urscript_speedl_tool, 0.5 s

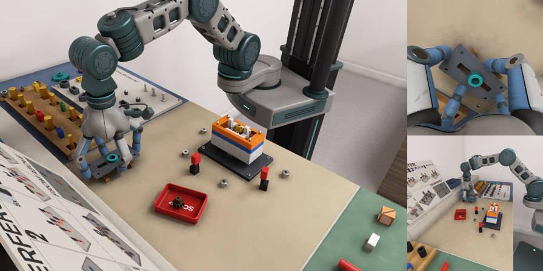R -206 508 577, 0 100 0, -70 0 -71, 117, tips 0 -67 157, 35 0 157, 0 70 157, -36 0 157. Base. Camera 537, 2 60 80, 100 -3 0

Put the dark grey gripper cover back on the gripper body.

speedl(in_tool([0.049, -0.072, -0.085, -0.01, 0.00, 0.58]), a=5)
rq_move(92)
set_thumb([0.000, 0.000, 0.000])
set_index([0.000, 0.000, 0.000])
set_middle([0.000, 0.000, 0.000])
set_ring([0.000, 0.000, 0.000])
set_base([0.000, 0.000, 0.000])
